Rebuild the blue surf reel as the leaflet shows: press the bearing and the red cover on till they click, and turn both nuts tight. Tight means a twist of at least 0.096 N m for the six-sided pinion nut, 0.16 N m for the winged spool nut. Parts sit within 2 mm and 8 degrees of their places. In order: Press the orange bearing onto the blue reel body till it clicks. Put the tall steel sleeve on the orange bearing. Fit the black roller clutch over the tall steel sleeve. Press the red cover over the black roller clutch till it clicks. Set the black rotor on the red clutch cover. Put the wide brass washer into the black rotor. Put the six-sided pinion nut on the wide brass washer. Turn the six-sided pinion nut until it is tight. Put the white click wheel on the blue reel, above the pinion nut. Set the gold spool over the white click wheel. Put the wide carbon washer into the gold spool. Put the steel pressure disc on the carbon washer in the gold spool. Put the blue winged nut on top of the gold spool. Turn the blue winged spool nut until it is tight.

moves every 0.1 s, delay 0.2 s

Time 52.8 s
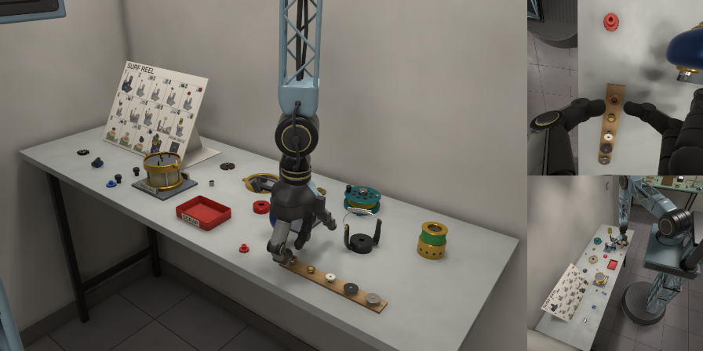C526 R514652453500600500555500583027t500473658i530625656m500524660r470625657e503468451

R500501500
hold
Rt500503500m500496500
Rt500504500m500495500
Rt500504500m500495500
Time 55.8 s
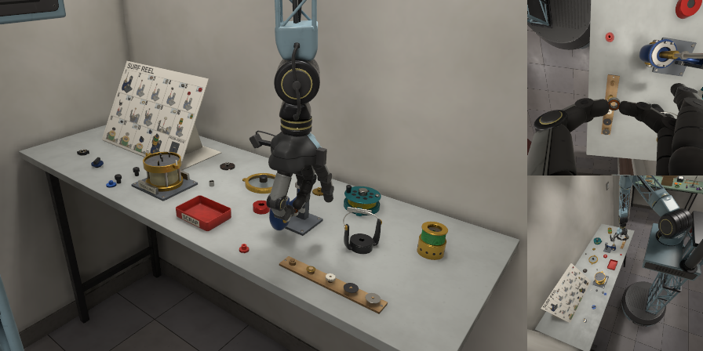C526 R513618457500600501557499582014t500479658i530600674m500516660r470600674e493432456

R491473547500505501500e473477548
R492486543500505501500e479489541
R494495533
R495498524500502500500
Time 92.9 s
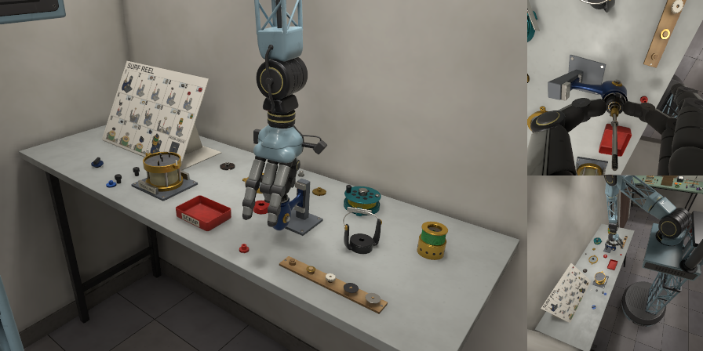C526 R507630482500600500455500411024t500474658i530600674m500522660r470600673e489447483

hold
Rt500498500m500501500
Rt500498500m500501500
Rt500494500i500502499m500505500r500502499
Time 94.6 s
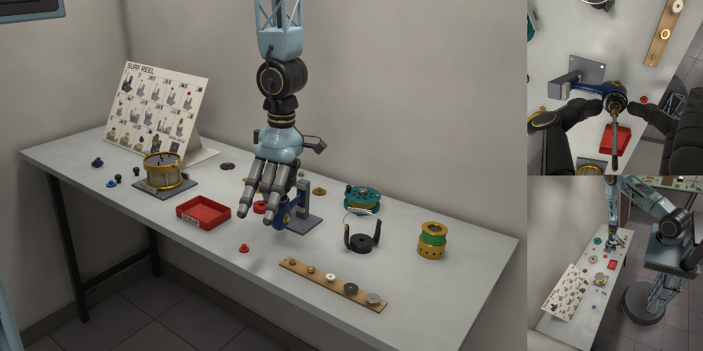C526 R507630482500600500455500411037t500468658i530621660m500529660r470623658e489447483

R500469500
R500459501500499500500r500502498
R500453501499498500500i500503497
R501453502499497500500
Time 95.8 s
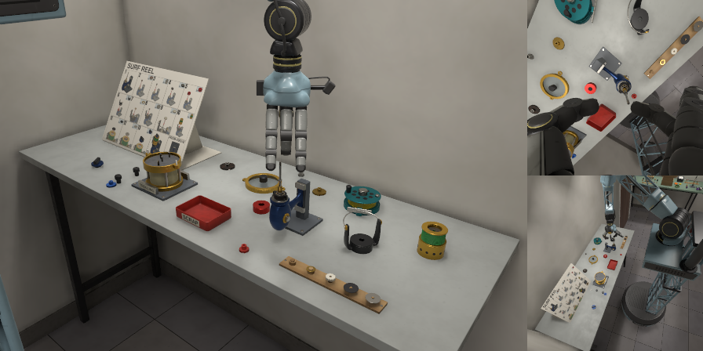C526 R511603493500600500521500402049t500462659i530616665m500535661r470623659e474424493

R498521522500452500500
R495525520501453500500i500505496
R491528519501453501500i500505496
R489528519501452501500
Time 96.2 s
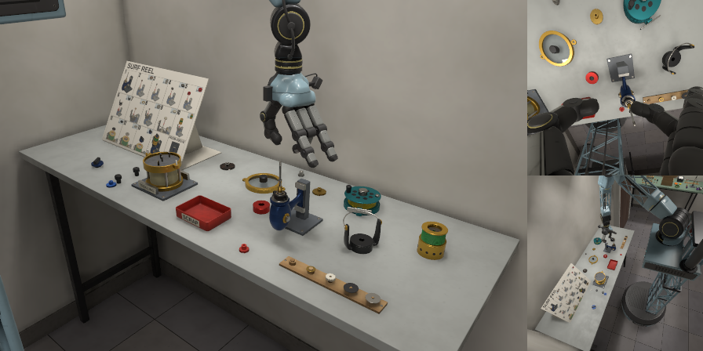C526 R510610501500600499578499438049t500462659i530621660m500535661r470623659e477431494

R485530518500452500500
R482532516500453500500
R481535514501457500500i500502498
R482538511501462500500
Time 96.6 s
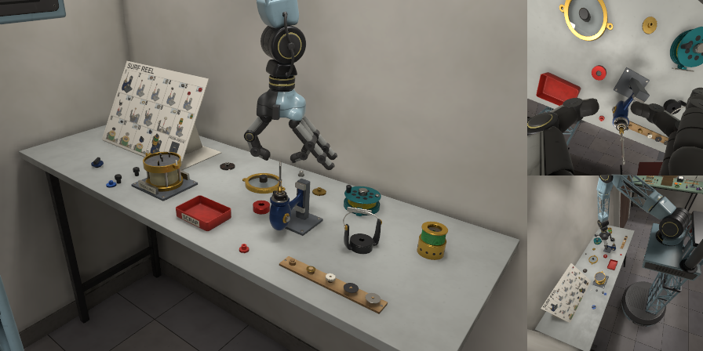C526 R505622509500600499600500501049t500462659i530623659m500535661r470623659e480441497

R483537508501470500500
R486533506500476500500
R489526504500483500500
R493519503500489500500i500503497
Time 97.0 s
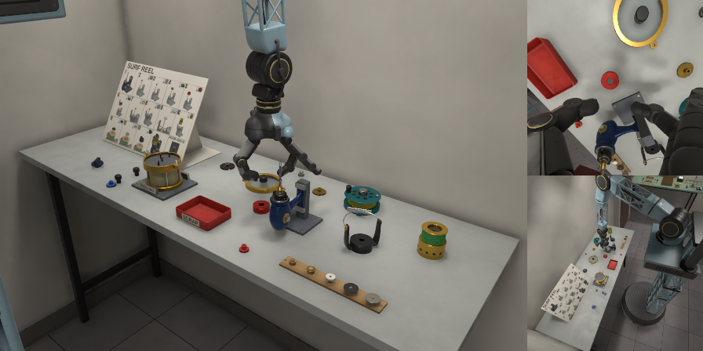C526 R499636512500600499591500543049t500462659i530623659m500535661r470623659e481454501

R496512502501494500500
R497507500501496500500
R499503500
hold
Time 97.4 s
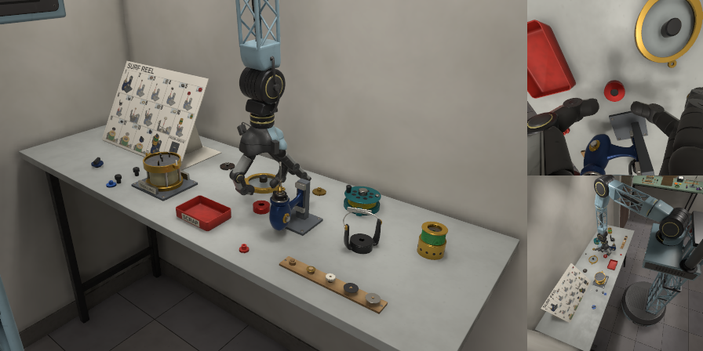C526 R496643514500600500583500556049t500462659i530622659m500535661r470623659e482460502

hold
hold
hold
R500508500
R500518501
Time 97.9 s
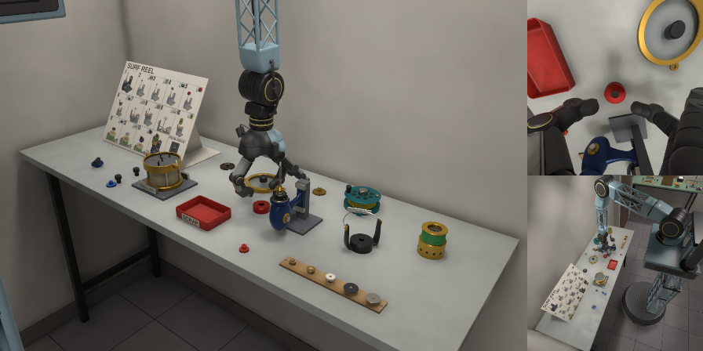C526 R496643514500600500582500557049t500462659i530622659m500535661r470623659e482460502

R500524500
R500524500
R500518500
R500511500
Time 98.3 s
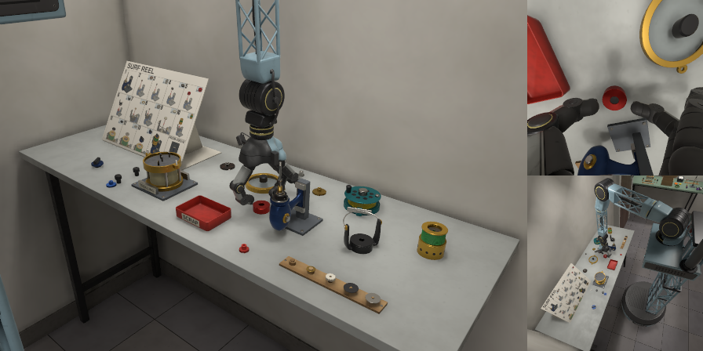C526 R496653514500600500582500557049t500462659i530622659m500535661r470623659e483468503

hold
hold
hold
Rt500504499i500502498m500497499r500502498
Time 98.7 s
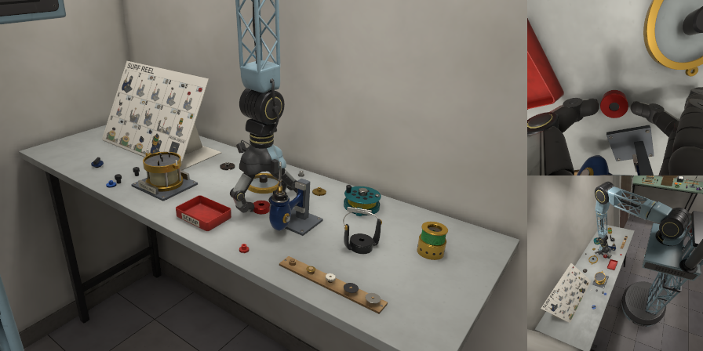C526 R496654514500600500582500557049t500462659i530622659m500535661r470623659e483471503

Rt500505499m500495499
hold
Ri500503497m500495499
Rt500503500m500495500
Rt500503499m500498499
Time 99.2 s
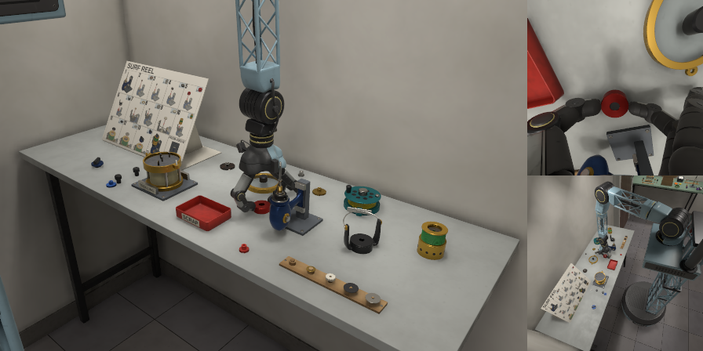C526 R496654514500600500582500557041t500466658i530621660m500531660r470622659e483471503

Rt500505498i500501499m500496498r500500499
Ri500497502r500496503
Ri500496504r500495504
Ri500496503m500496499r500497503
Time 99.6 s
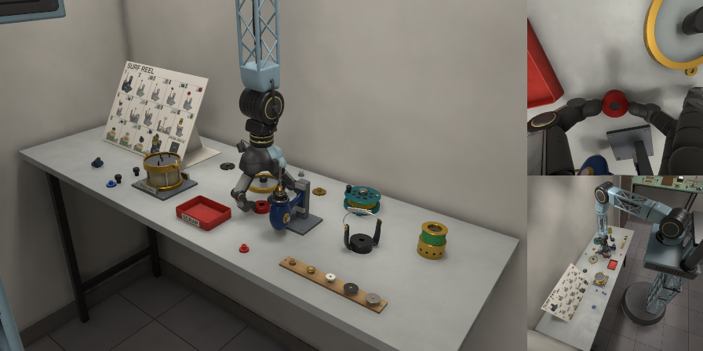C526 R496654514500600500582500557038t500468658i530619662m500530660r470618663e483471503

Ri500498501r500499501
Ri500497502
Ri500495503r500499500
R500499500t500503499i500494504r500499501
R500492500
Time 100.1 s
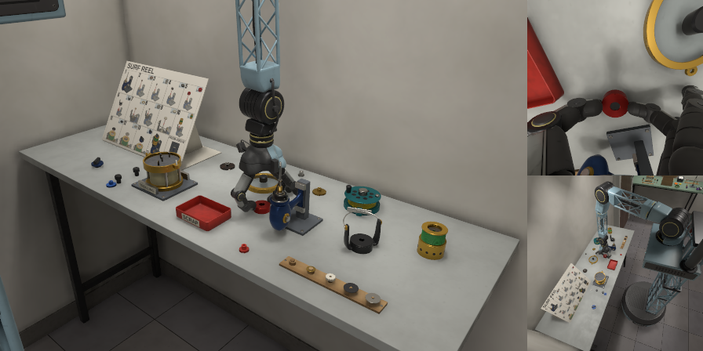C526 R496654514500600500582500557038t500468658i530611668m500530660r470613667e483471503

R500483500500501500500i500495503r500496502
R502470500500503500500t500504499m500495498r500498501
R504461498499507500500i500495503r500497502
R511455495499516500500i500494503r500493504
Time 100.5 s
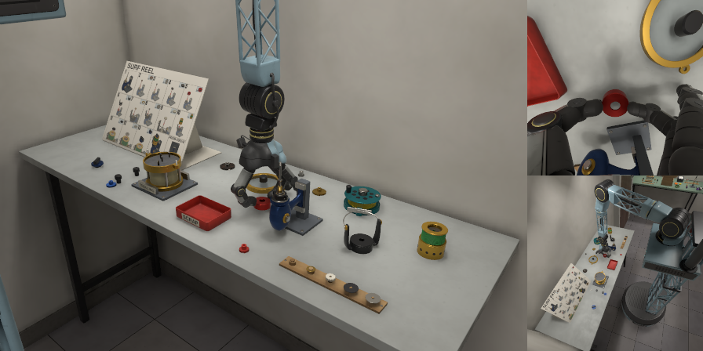C526 R496648514500600500583500555037t500469658i530606671m500529660r470610668e482465503

R517455492500525500500
R522452488500535500500i500495503m500494498r500493504
R524449484500542500500i500494503r500494503
R522449482500546500500r500494503
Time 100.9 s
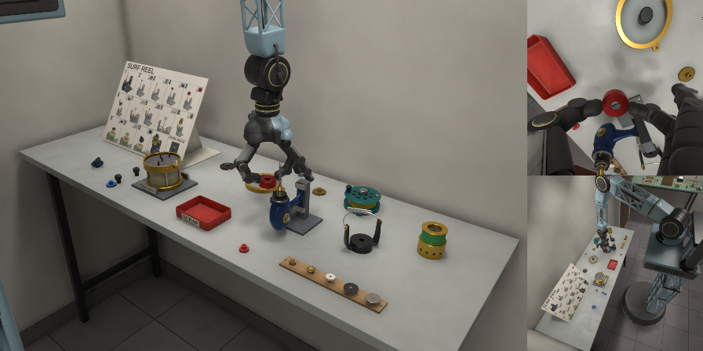C526 R504627510501600500598499518037t500469658i530600674m500529660r470603673e481447498

R518452481500548500500
R514455479500548500500r500495502
R511458477500548500500e486464492
R507467476499547499500e488472494
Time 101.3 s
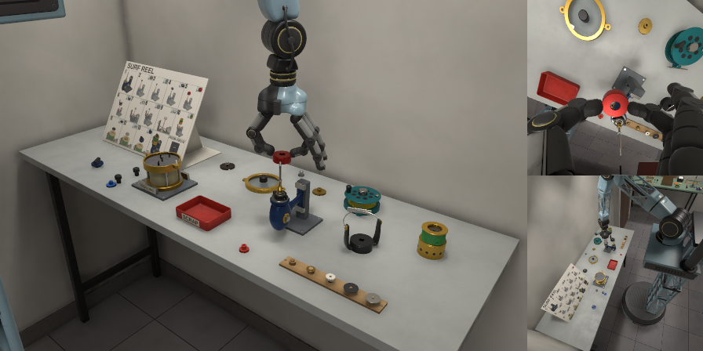C526 R510610503501600500592499460037t500469658i530595676m500529660r470597675e477430492

R502478475499546499500e491481496
R497490474500545500500e495489497
R495496474501543500500e499494496
R493500475500538500500e501497495
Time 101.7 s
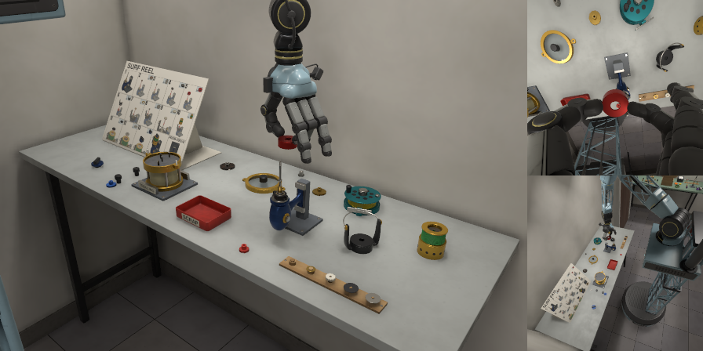C526 R511599493502600500547499412037t500469658i530595676m500529660r470595676e474421489

R493500479499532499500
R492501484499523499500
R494500490500516499500
R496500493500510500500
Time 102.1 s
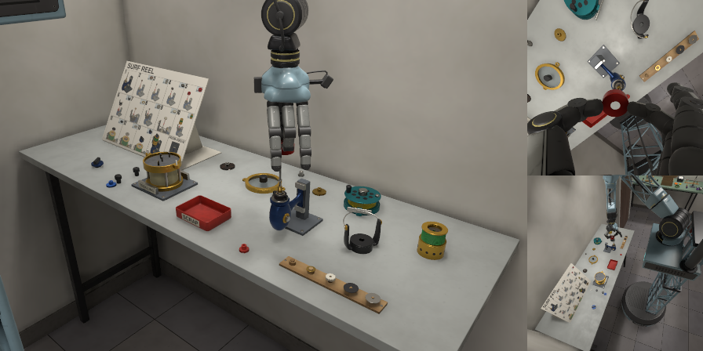C526 R508599484502600499500499400037t500469658i530595676m500529660r470595676e474420487

R498500496500506500500
R499500498
hold
hold
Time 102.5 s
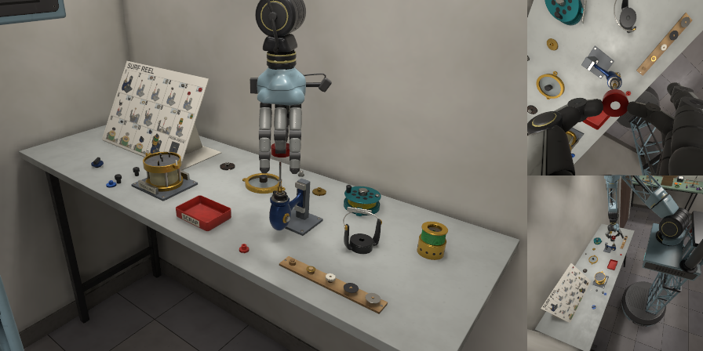C526 R507600482502600499492499400037t500469658i530595676m500529660r470595676e475419486

hold
hold
R500506500
R499513500
R499520500
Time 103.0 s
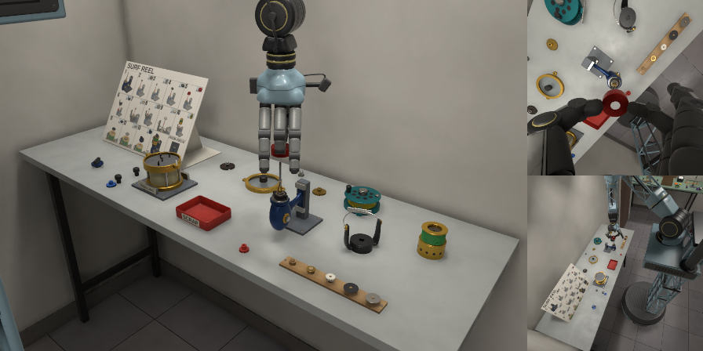C526 R507600482502600499492499400037t500469658i530595676m500529660r470595676e475420486

R500524500499501500500
R500525500
R499526501
R500525500
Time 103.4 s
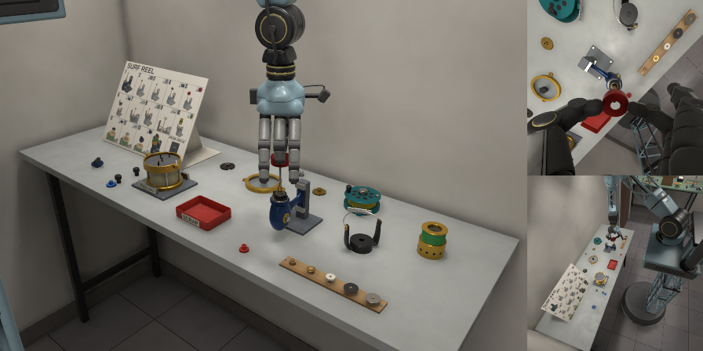C526 R507609482502600498491498400037t500469658i530595676m500529660r470595676e480428486

R500524499
R500521500
R500517501
R499511500
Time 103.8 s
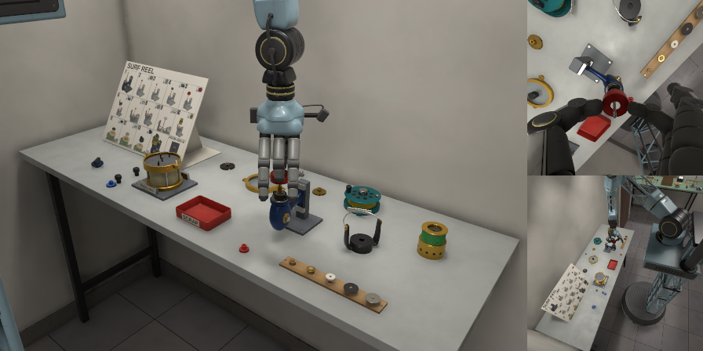C526 R508619482502600498491498400037t500469658i530595676m500529660r470595676e485437485

R500506499
hold
R500501500
hold
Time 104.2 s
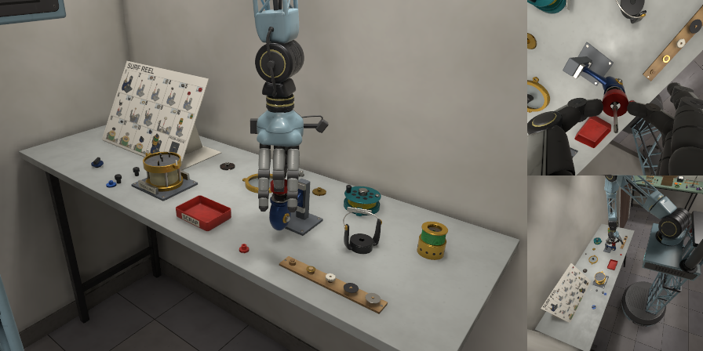C526 R507622482502600498491498400037t500469658i530595676m500529660r470595676e486440484

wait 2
R499506501
R499512501500499499500
R499513501500499498500
R500509500
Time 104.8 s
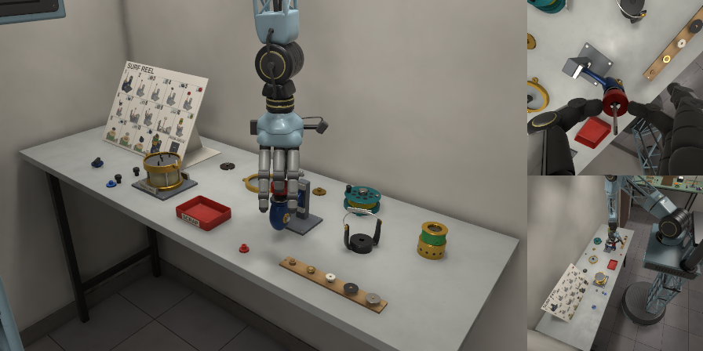C526 R507624482502600498491498400037t500469658i530595676m500529660r470595676e487442483

hold
R499501500501500499500
hold
hold
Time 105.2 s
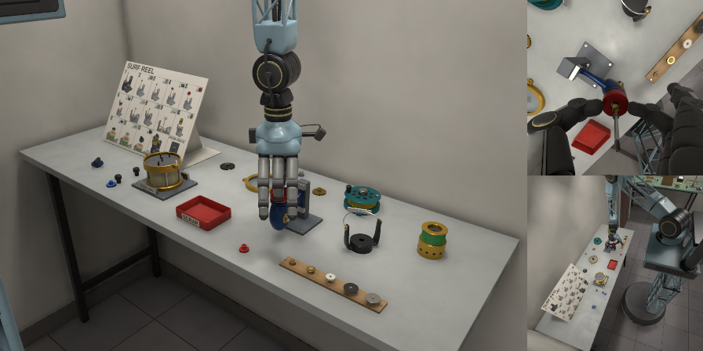C526 R507627482504600498492499400037t500469658i530595676m500530660r470595676e489444481

hold
R500502501t500506498i500502499m500492497r500502499
R500504500t500511496i500506497m500483493r500506497
R500506500t500517492i500505497m500474487r500505498
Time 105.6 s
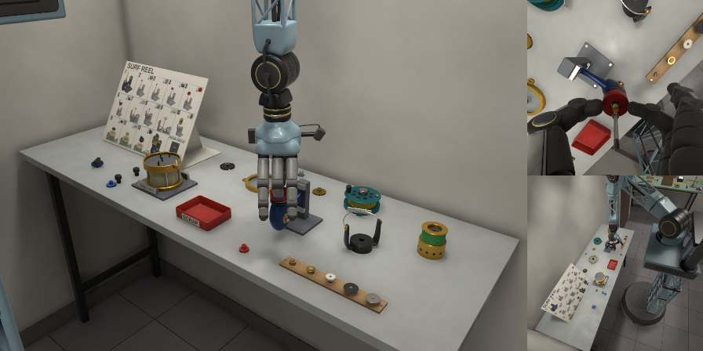C526 R507627482505600499492499400037t500469658i530595676m500530660r470595676e490444479

R500507500t500518492i500501499m500472486r500501500
R500510500i500497501r500497501
R499512500t500518492i500496502r500496502
R499515500r500497501
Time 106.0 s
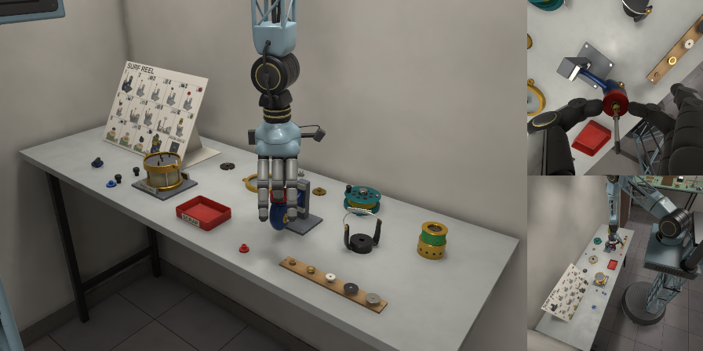C526 R507628482505600499492499400037t500470657i530599674m500530659r470599674e490445479

R499517500i500498501r500498501
R499518499
R499519499
hold
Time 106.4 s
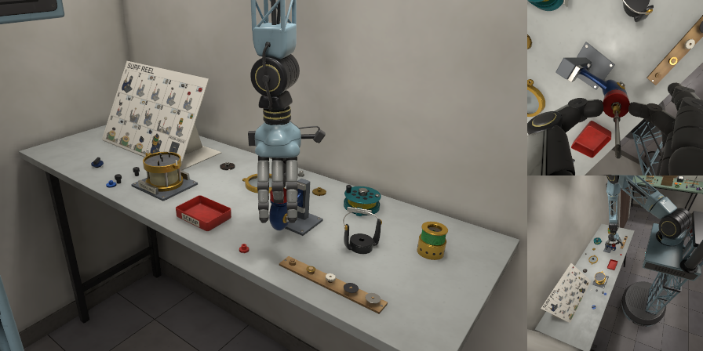C526 R507629483505600499492500400038t500470656i530596676m500532657r470595676e491446479

hold
hold
R499512499t500515496i500498501m500475493r500499501
R499507499t500511498m500480497
R499503499t500509499m500484498
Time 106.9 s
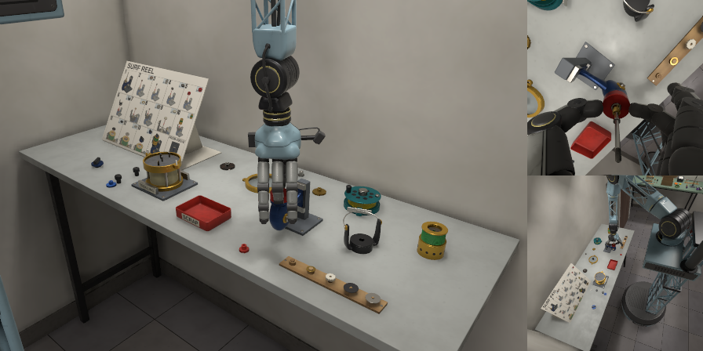C526 R507629483505600499492500400038t500469656i530595676m500531656r470595676e491446479

R499500500t500506499m500489499
R499498500t500502499i500501500m500496499
R499497500t500500499m500501499r500501500
Rt500499498
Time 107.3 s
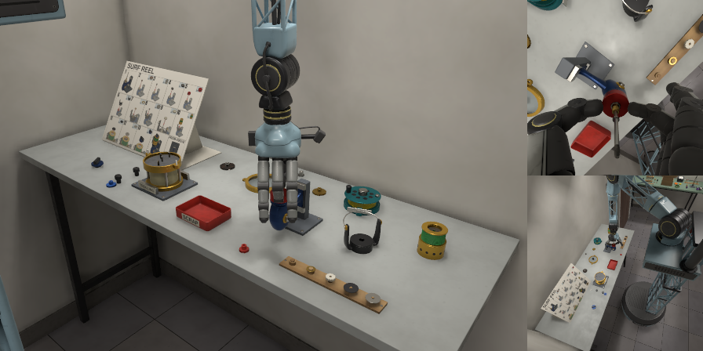C526 R507628482505600499492499400037t500469657i530594676m500530659r470594677e490445479

Rt500499499m500502500
Rt500496501i500507496m500504504r500507496
Rt500495502i500514492m500503503r500513493
Rt500495503i500517490m500502502r500515491
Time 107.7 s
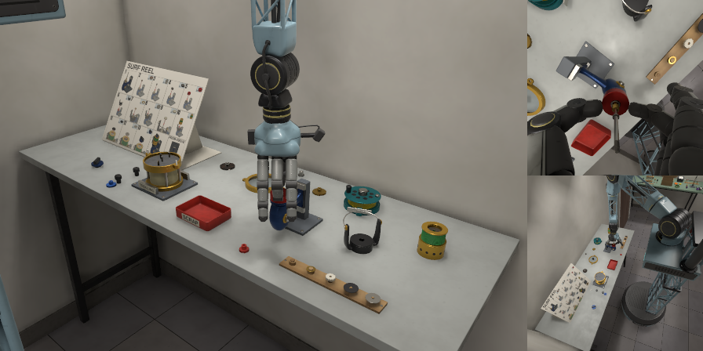C526 R507628482505600499492499400041t500468656i530596676m500532659r470596676e490444479

Ri500516490m500501501r500516490
Ri500514490r500513490
R500496500t500495505i500511491m500504505r500512491
R500488500499500500500t500492510i500508494m500508510r500505496
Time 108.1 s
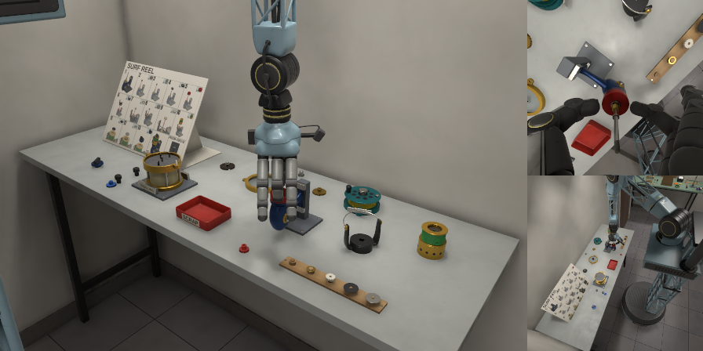C526 R507628482505600499492499400048t500463659i530616664m500534661r470617664e490444479

R500476500t500491513i500505496m500510514r500505496
R500464501t500491512m500510512r500505496
R501454500t500490508m500510507r500504496
R501448500500501500500t500490504i500502498m500510503r500503497
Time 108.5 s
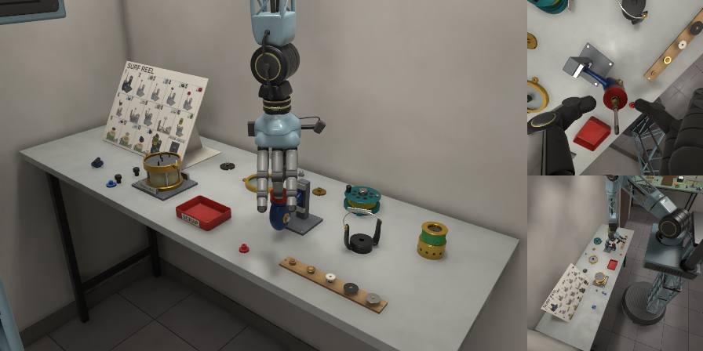C526 R507619482505600498492499400069t500453672i530623658m500546675r470622660e486436482

R504452499500503501500t500490501m500510501r500503497
R509463498500507501500t500490500m500510500r500505496
R518478496500513501500
R527492493501520501500r500503497
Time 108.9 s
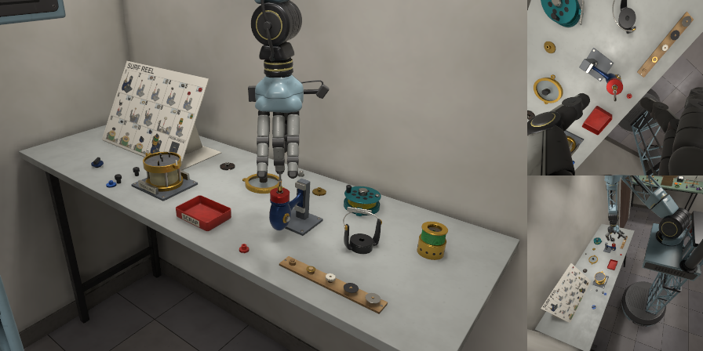C526 R509600482505600499488499401094t500440676i530622659m500558679r470622659e475420486

R536506490501527501500m500501500
R542522488501532501500
R546534488501534501500
R548541487501535500500
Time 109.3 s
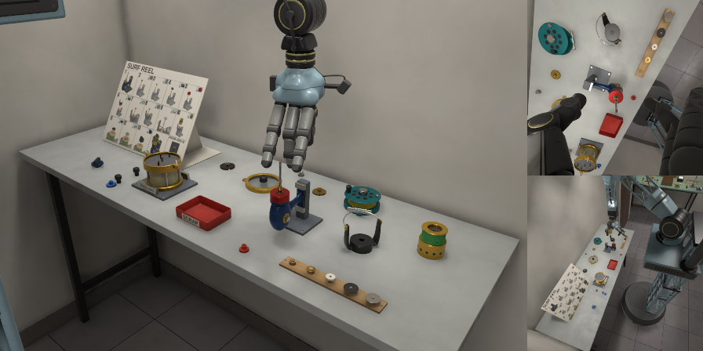C526 R524603478502600499448500414101t500437676i530622659m500561678r470625656e475427493

R546542487500535500500
R543540487500533499500
R538535490500529499500
R533529490501524499500
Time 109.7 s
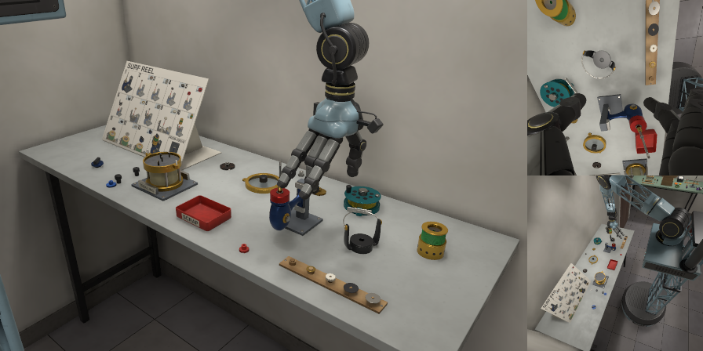C526 R540618474500600499418499443101t500437676i530622659m500561678r470625656e482452499

R526523492501519500500
R519517494501515500500
R512512497500510499500
R507507498500506499500
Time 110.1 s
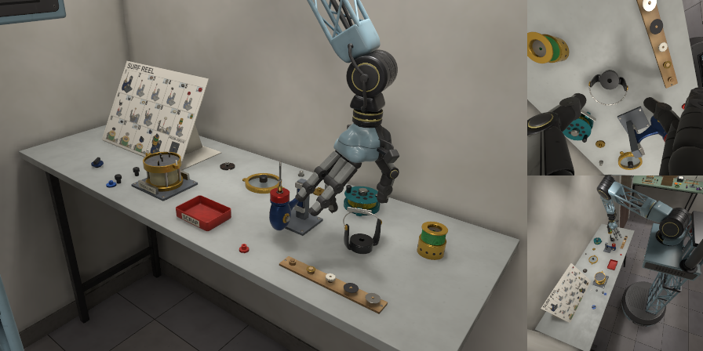C526 R552628470499600500404499472101t500437676i530622659m500561678r470625656e486468498

R504504498
hold
hold
hold
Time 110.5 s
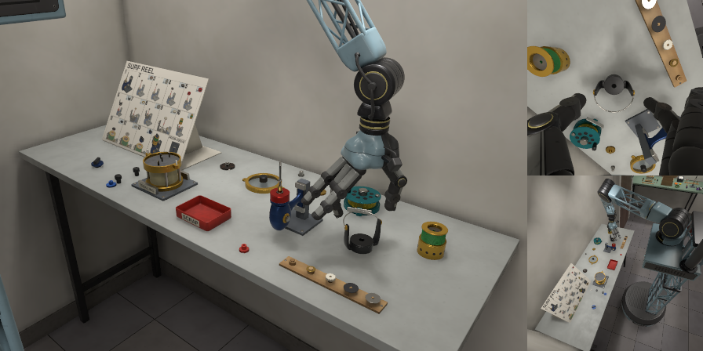C526 R554630470499600500403499475101t500437676i530622659m500561678r470625656e487471497

hold
hold
R500506501500499500500
R500512501500497500500
R499520501500496500500
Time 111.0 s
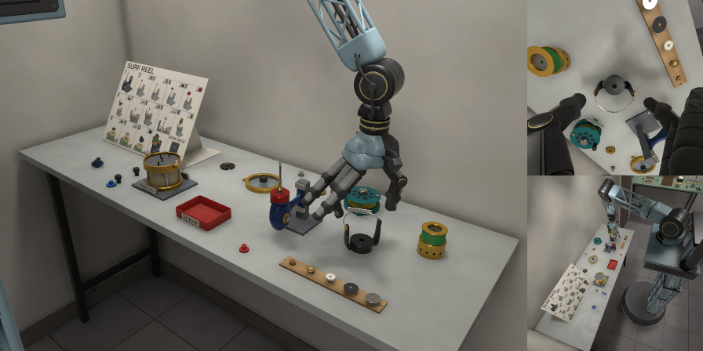C526 R554630470500600500403500474101t500437676i530622659m500561678r470625656e487471497

R499523501500497500500
R499521501
R500517500500499499500
R500511500
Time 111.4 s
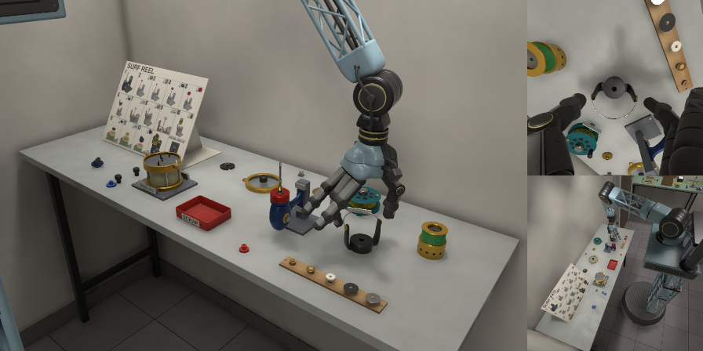C526 R554638470499600500404499471101t500437676i530622659m500561678r470625656e488478496

R500507500
R500503500
hold
hold
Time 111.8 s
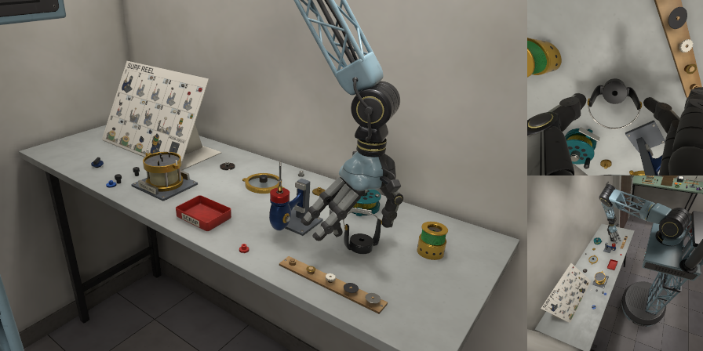C526 R554642470500600500405500470101t500437676i530622659m500561678r470625656e488481495

Rt500504500i500502498m500497500
Rt500505500m500495500
hold
Ri500503497m500495500
Rm500495500
